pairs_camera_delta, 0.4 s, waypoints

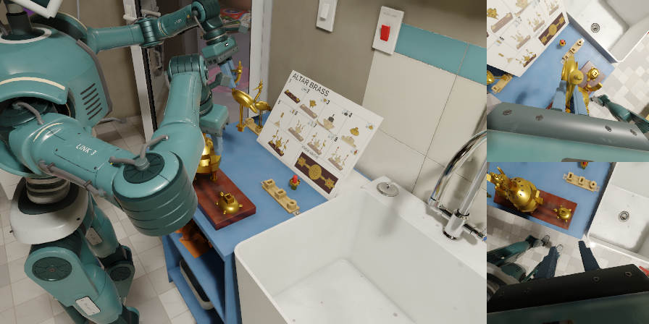R -79 -35 836, 10 62 78, 91 26 -33, 40. L -30 -228 1059, 34 86 39, -47 51 -72, 9. Base. Camera 786, 2 -81 -59

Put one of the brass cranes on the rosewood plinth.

R: position x=+0 y=+0 z=+0 | L: position x=-22 y=+150 z=-68 rotation rx=-0.2 ry=+22.3 rz=+16.2 grip=-9 | base forward=+0 left=+0 turn_left=+0.0
